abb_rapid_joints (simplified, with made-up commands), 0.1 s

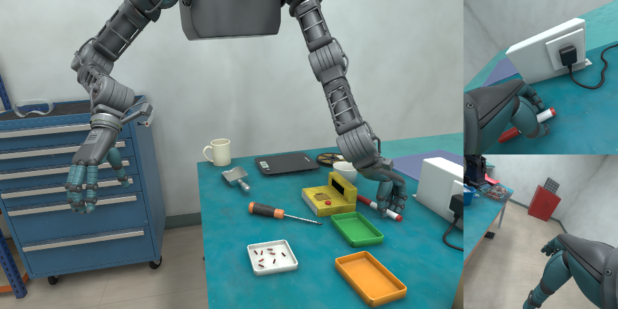R joints -33 44 11 115 9 -54 63, 401 -494 928, 13 2 -99, 77 -63 9, 96, tips 15 -12 123, 21 106 124, 4 106 125, -13 107 122. L joints 36 -3 -46 34 -8 -80 136, 563 168 767, 17 -4 -99, 3 -100 4, 32, tips 15 -23 125, 21 -70 125, 4 -70 125, -12 -71 121. Torso joints 512. Base. Camera 984 -450 1196, -86 36 -35, 41 91 -6
T_ROB_R: MoveAbsJ [-32.9,44.3,11.4,114.7,9.3,-53.8,63.5], v10, fine, tool0;
T_ROB_R: g_MoveTo 96.0;
T_ROB_R: Set_thumb [14.9,-12.0,123.1];
T_ROB_R: Set_index [21.1,105.6,124.2];
T_ROB_R: Set_middle [3.9,106.3,125.3];
T_ROB_R: Set_ring [-12.6,106.7,121.6];
T_ROB_L: MoveAbsJ [35.8,-2.8,-46.3,34.4,-8.3,-79.7,135.8], v10, fine, tool0;
T_ROB_L: g_MoveTo 31.7;
T_ROB_L: Set_thumb [14.8,-23.4,124.6];
T_ROB_L: Set_index [20.9,-70.5,125.3];
T_ROB_L: Set_middle [4.0,-69.8,124.7];
T_ROB_L: Set_ring [-12.5,-70.9,121.5];
Set_torso [511.9];
Set_base [0.0,0.0,0.0];

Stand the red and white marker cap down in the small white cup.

T_ROB_R: MoveAbsJ [-33.0,44.3,11.4,114.8,9.3,-53.8,63.5], v10, fine, tool0;
T_ROB_L: MoveAbsJ [35.3,-2.4,-46.1,35.5,-8.4,-79.9,135.7], v50, fine, tool0;
T_ROB_L: g_MoveTo 32.0;
T_ROB_L: Set_thumb [15.0,-23.2,123.8];
T_ROB_L: Set_index [20.9,-70.2,125.9];
T_ROB_L: Set_middle [4.1,-70.6,125.1];
T_ROB_L: Set_ring [-12.5,-71.3,121.7];
Set_base [-0.1,-0.1,0.0];
